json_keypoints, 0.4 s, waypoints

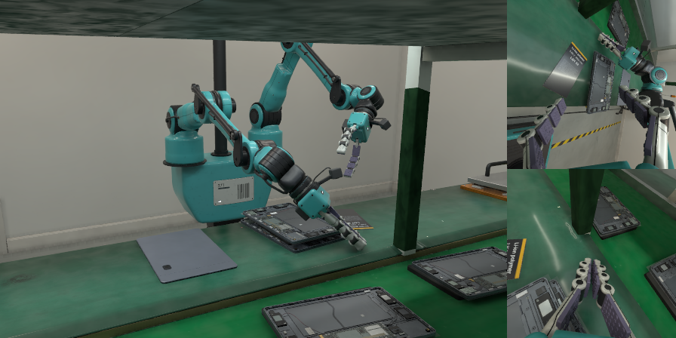R 911 -46 21, 47 58 -67, 77 -63 0, 3. L 675 97 144, 37 -64 -67, 38 -55 74, 100. Camera 1630 -668 403, -87 43 -22, 44 90 0
{"right": {"points": [854.1, -115.0, 101.0, 902.0, -38.6, 20.9, 919.7, -53.1, 20.9]}, "left": {"points": [630.5, 173.6, 224.9, 697.8, 63.3, 188.7, 651.6, 129.7, 99.9]}}

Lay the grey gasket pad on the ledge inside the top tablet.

{"right": {"points": [829.5, -117.0, 146.9, 881.4, -43.8, 66.6, 896.4, -57.2, 66.6]}, "left": {"points": [633.8, 160.3, 217.7, 695.8, 51.4, 169.6, 668.1, 136.9, 90.1]}}
